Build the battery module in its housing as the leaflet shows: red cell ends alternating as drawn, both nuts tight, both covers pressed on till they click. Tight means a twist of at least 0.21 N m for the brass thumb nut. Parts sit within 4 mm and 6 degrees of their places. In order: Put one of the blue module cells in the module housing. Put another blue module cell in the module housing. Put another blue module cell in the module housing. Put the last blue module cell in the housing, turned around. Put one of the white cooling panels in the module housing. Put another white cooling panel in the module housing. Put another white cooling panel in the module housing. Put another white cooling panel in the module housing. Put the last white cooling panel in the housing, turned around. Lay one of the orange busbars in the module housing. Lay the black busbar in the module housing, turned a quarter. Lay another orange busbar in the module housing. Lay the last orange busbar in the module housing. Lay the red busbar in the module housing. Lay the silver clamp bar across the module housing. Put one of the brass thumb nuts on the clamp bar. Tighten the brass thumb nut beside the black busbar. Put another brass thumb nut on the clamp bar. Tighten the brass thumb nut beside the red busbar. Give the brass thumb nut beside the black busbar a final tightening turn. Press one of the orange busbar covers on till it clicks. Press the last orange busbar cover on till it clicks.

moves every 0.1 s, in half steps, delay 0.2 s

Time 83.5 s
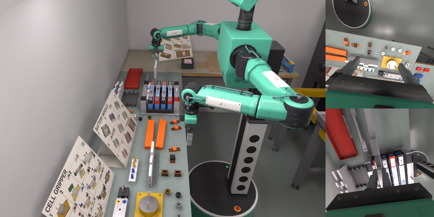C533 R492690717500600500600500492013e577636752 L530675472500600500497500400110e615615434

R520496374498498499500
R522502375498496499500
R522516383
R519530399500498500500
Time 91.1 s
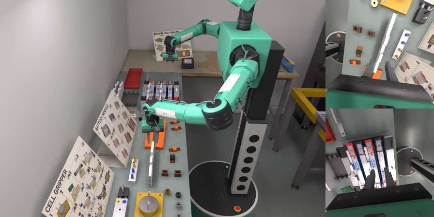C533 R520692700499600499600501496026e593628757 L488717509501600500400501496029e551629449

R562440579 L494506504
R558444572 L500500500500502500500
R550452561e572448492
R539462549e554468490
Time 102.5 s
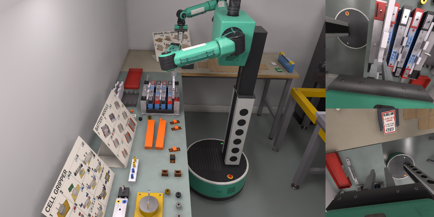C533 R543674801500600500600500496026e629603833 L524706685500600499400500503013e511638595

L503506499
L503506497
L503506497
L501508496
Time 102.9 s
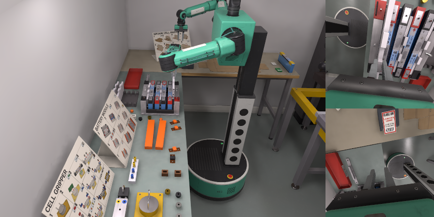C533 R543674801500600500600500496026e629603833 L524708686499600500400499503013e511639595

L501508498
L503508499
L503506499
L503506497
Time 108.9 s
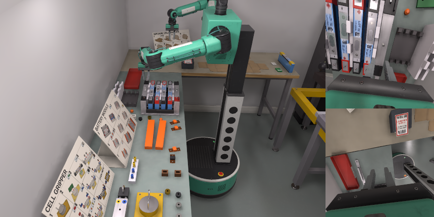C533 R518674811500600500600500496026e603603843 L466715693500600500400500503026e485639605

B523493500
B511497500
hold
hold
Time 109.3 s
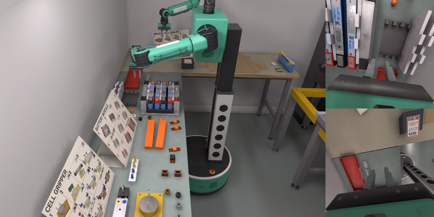C533 R506674816500600500600500496026e593602846 L453715698500600500400500503026e474638608

hold
hold
hold
hold
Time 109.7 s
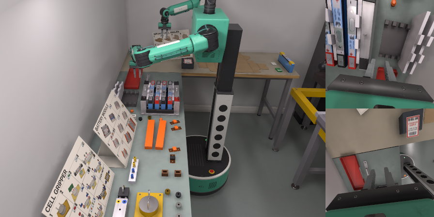C533 R508673815500600500600500496026e593603847 L454714697500600500400500503026e475639609

hold
hold
L482500496
L455506496500500500503
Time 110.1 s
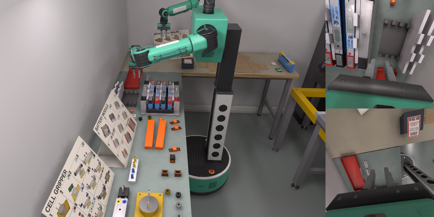C533 R506674815500600500600500496026e593603847 L454715697500600500400500503026e475639609

R498500499 L427510493
L412512492
L410512491
L416510491e498502539
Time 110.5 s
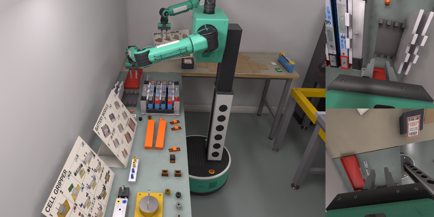C533 R507674815500600500600500496026e593603847 L445716696501600500400501503029e474639611

L433508493
L446506493
L466504495
L478502497
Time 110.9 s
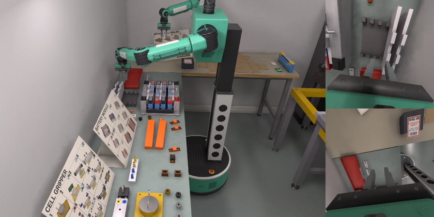C533 R506674815500600500600500496026e593603847 L427719695501600500400501503029e474640618

L491500497
L499498497
hold
hold
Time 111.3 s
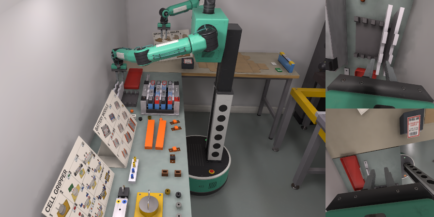C533 R506674815500600500600500496026e593603847 L421720694501600500400501503029e474641621

hold
L499518497499500502500
L496536499499498502500
L498546499
L499542497
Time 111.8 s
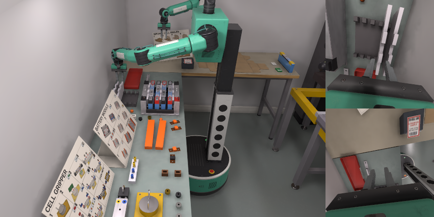C533 R506674815500600500600500496026e593603847 L421721694500600500400500503029e474642622

L501538498
L501532496
L503524497
L503516499e502504513
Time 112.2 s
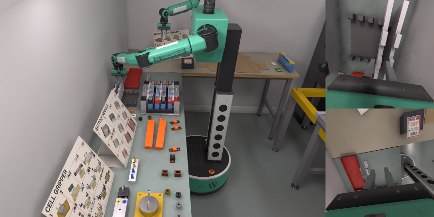C533 R506674815500600500600500496026e593603847 L420731694500600500400500502029e476648626

L503506499
hold
hold
L503496497500500500471
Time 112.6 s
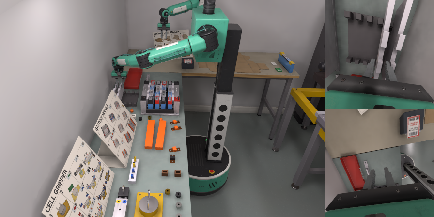C533 R506674815500600500600500496026e593603847 L420735694500600500400500502029e476648626

hold
L503498499
hold
hold
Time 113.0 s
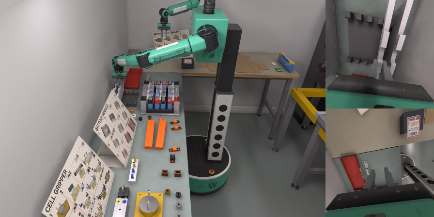C533 R506674815500600500600500496026e593603847 L420735694500600500400500502013e476648626

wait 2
L503468499
L503432499
L504398495
L515380494e486438466
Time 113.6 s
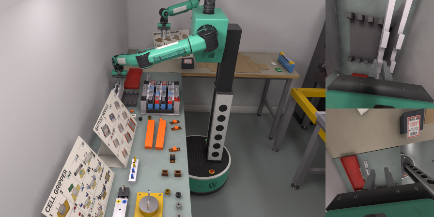C533 R506674815500600500600500496026e593603847 L420731695500600500400500503013e476648626

L534376492e486432460
L554382490e490436454
L580400486
L602420485
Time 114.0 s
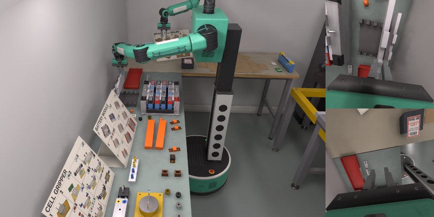C533 R506674815500600500600500496026e593603847 L426704694499600500400499502013e473632614

L618444482
L624462482e506482456
L630478482e507486460
L633488481
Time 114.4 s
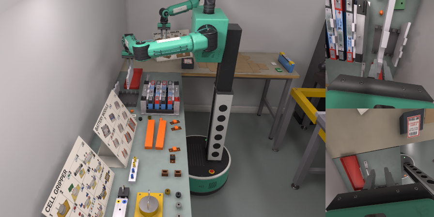C533 R507674815500600500600500496026e593603847 L446692692499600500400499502013e473627604

L635498481499502497500
L630508482
L615524483
L595540485e504526501
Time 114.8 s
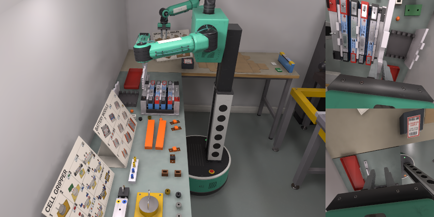C533 R507674815500600500600500496026e593603847 L473690689499600500400499503013e475626597

L558556492
L524560497
L507552498
L503534497
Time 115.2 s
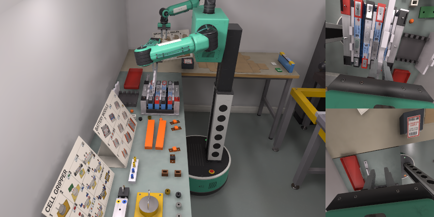C533 R507674815500600500600500496026e593603847 L489700687500600500400500503013e476631596

L503516497
hold
hold
hold
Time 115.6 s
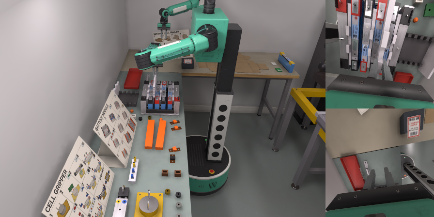C533 R506674815500600500600500496026e593603847 L489707687500600500400500503013e477636597

hold
L501498498
L501502498
L500506500499500502500
L500508500
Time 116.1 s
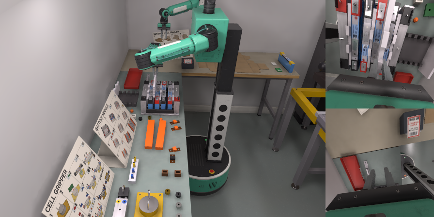C533 R506674815500600500600500496026e593603847 L489707687500600500400500503013e477636597

L500508500499498502500
L501508498
L501508498
L501510498
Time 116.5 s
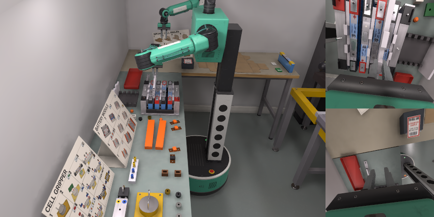C533 R506674815500600500600500496026e593603847 L489709687499600499400499502013e477638597

L503510499
L503508497
L503508497
hold
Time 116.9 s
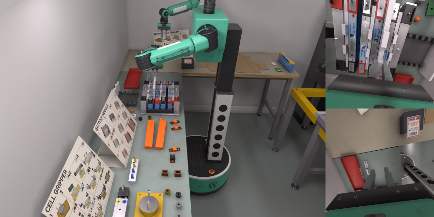C533 R506674815500600500600500496026e593603847 L488712687499600499400499502013e477639598

hold
hold
L503512499
L503528499
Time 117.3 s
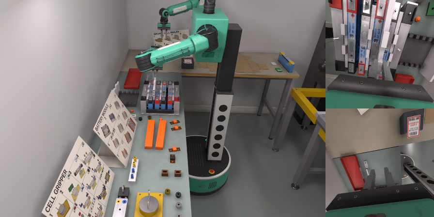C533 R506674815500600500600500496026e593603847 L488713687499600499400499502013e477640598

L503540499
L501542498
L501546496e504520508
L501544496
